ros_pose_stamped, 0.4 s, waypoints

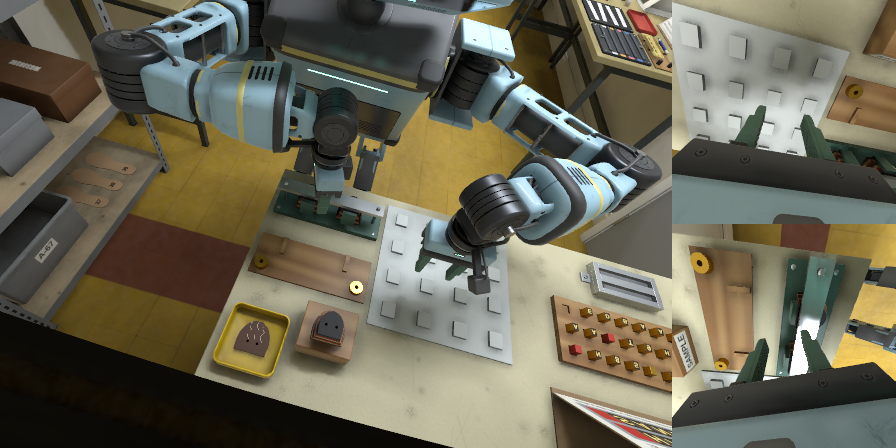R 378 13 94, 0 0 -100, -94 -33 0, 46. L 472 265 101, 0 1 -100, 0 -100 -1, 50. Base. Camera 794 61 650, -55 0 -84, -23 96 15
right_pose: {position: {x: 0.3778, y: 0.0133, z: 0.0945}, orientation: {x: 0.816, y: -0.578, z: 0.002, w: 0.001}}
right_gripper: {position: 0.0456}
left_pose: {position: {x: 0.4716, y: 0.2646, z: 0.1007}, orientation: {x: -1.000, y: -0.001, z: 0.001, w: 0.007}}
left_gripper: {position: 0.0496}
base: {forward: 0.0000, left: 0.0000, turn_left: 0.000}

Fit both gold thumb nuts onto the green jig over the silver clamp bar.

right_pose: {position: {x: 0.4468, y: -0.0266, z: 0.0929}, orientation: {x: 0.964, y: -0.264, z: 0.000, w: 0.000}}
left_pose: {position: {x: 0.4907, y: 0.2090, z: 0.1006}, orientation: {x: -1.000, y: 0.002, z: 0.000, w: 0.009}}
base: {forward: -0.0007, left: 0.0001, turn_left: 0.000}
